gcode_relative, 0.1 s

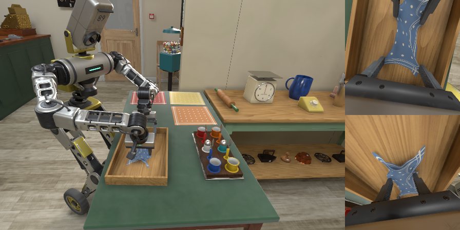R 522 -173 22, -19 36 -91, -89 -46 0, 54. L 457 -68 21, 15 -28 -95, -88 -47 0, 92. Base. Camera 907 -696 543, -38 80 -46, 89 45 4

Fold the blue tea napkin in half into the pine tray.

T1 G91 G1 X-0.3 Y0.4 Z0.0 A0.1 B0.1 C-0.1 S53.5
T2 G91 G1 X0.0 Y0.0 Z0.0 A0.0 B0.0 C0.0 S91.9
